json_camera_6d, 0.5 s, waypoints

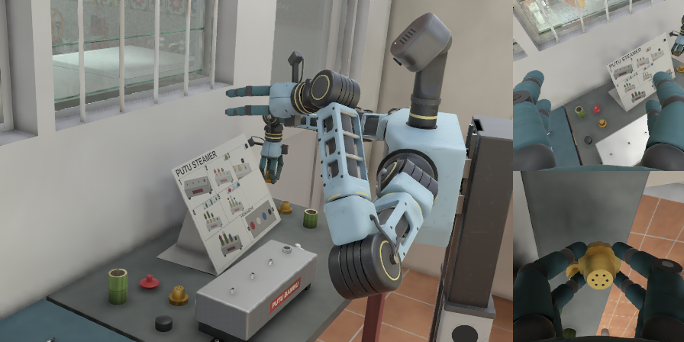R 47 22 2132, -7 94 33, 34 -29 89, 25, tips 20 -19 129, 19 22 131, -19 22 130, -19 -20 130. L 5 -130 1258, -59 3 81, 81 6 59, 112, tips 19 66 131, 19 -66 131, -19 -66 131, -19 66 131. Base. Camera 826, 7 -94 -33
{"right": {"position": [0.047, 0.022, 2.132], "rotation": [-0.937, -0.172, 0.303, 0.342, -0.290, 0.894], "gripper": 0.025, "thumb": [0.020, -0.019, 0.129], "index": [0.019, 0.022, 0.131], "middle": [-0.019, 0.022, 0.130], "ring": [-0.019, -0.020, 0.130]}, "left": {"position": [0.005, -0.130, 1.258], "rotation": [0.034, -0.998, 0.056, 0.808, 0.060, 0.586], "gripper": 0.112, "thumb": [0.019, 0.066, 0.131], "index": [0.019, -0.066, 0.131], "middle": [-0.019, -0.066, 0.131], "ring": [-0.019, 0.066, 0.131]}, "base": [0.000, 0.000, 0.000]}

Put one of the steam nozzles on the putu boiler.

{"right": {"position": [0.054, -0.079, 2.083], "rotation": [-0.994, -0.091, 0.063, 0.090, -0.326, 0.941], "gripper": 0.011, "thumb": [0.019, 0.007, 0.116], "index": [0.019, -0.020, 0.105], "middle": [-0.019, -0.020, 0.104], "ring": [-0.019, 0.022, 0.103]}, "left": {"position": [0.006, -0.138, 1.256], "rotation": [0.034, -0.998, 0.055, 0.808, 0.060, 0.587], "gripper": 0.112, "thumb": [0.019, 0.066, 0.131], "index": [0.019, -0.066, 0.131], "middle": [-0.019, -0.066, 0.131], "ring": [-0.019, 0.066, 0.131]}, "base": [0.000, 0.000, 0.000]}
